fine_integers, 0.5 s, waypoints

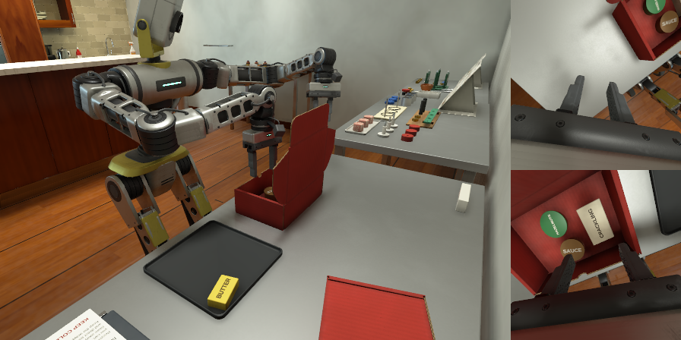R 451 15 931, 4 -3 -100, -21 -98 2, 67. L 478 350 1011, 13 -23 -96, -77 -63 5, 35. Base. Camera 904 -662 1301, -53 74 -42, 82 57 -1
45074,1499,93130,30942,-3298,738,6692,47835,35044,101120,26894,-12625,3245,3501,0,0,0

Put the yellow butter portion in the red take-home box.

47356,-15086,92348,27939,-11178,2530,6692,47833,35034,101156,26902,-12625,3246,3501,0,-2,-2
